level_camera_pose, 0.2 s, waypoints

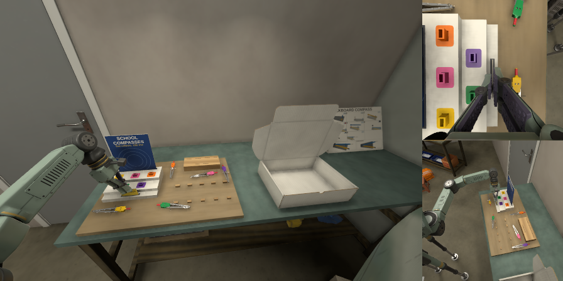R -362 482 412, 32 95 3, 11 -1 -99, 2. Base. Camera 562, 0 51 86, 100 0 0
R409620353532595503511499401002 B500500500

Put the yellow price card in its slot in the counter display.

R410621353528596502511499401000
